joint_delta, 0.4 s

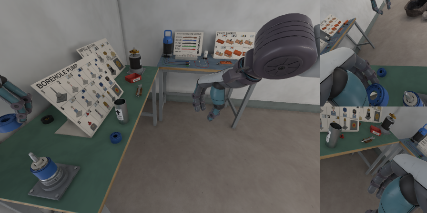R joints 150 58 -105 132 -104 62 -125, 614 -121 212, -1 1 -100, 91 42 0, 34, tips 21 31 153, 34 85 155, 9 85 154. L joints 12 76 51 125 111 -86 -22, 483 431 258, 2 -1 -100, -59 80 -2, 44, tips 21 -25 153, 34 -89 155, 8 -88 154. Torso joints 330. Base. Camera 252 6 494, 80 6 -60, 7 -100 0

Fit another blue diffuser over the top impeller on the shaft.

Rt500500500i500500500 L480458462563505515439485t501480496i499509498m500509497 B500500500
